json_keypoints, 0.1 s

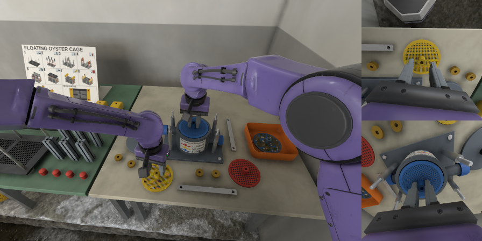R 587 -44 127, 14 -2 -99, 15 99 0, 19. L 431 91 52, 0 0 -100, 25 97 0, 40. Base. Camera 133 1 555, 74 1 -68, 1 -100 0
{"right": {"points": [570.2, -41.1, 246.0, 583.6, -63.5, 127.2, 589.6, -24.5, 127.1]}, "left": {"points": [431.1, 90.6, 172.3, 438.9, 120.0, 52.4, 423.9, 61.5, 52.3]}, "base": [0.0, 0.0, 0.000]}

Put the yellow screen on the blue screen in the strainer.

{"right": {"points": [569.8, -41.6, 236.8, 585.1, -54.1, 118.0, 588.2, -33.8, 118.0]}}
